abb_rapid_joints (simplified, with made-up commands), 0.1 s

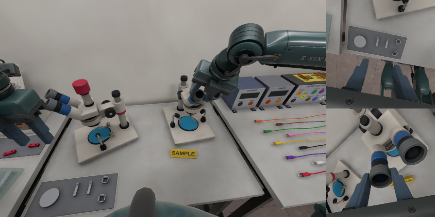R joints 116 53 -105 119 -96 68 -90, 479 -176 1034, 45 15 -88, -31 -90 -31, 36. L joints 131 66 -114 126 112 -92 56, 340 261 1041, 0 -1 -100, -2 -100 1, 44. Torso joints 366. Base. Camera 113 -10 1302, 75 -9 -65, -12 -99 0
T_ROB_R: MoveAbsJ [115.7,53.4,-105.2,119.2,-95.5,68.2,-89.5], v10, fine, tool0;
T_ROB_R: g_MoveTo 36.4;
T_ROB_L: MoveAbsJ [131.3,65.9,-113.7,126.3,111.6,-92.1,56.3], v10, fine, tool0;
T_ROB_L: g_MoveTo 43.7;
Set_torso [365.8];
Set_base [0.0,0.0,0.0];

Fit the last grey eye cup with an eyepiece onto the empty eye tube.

T_ROB_R: MoveAbsJ [114.6,52.9,-105.6,118.2,-96.5,67.3,-89.8], v60, fine, tool0;
T_ROB_R: g_MoveTo 26.5;
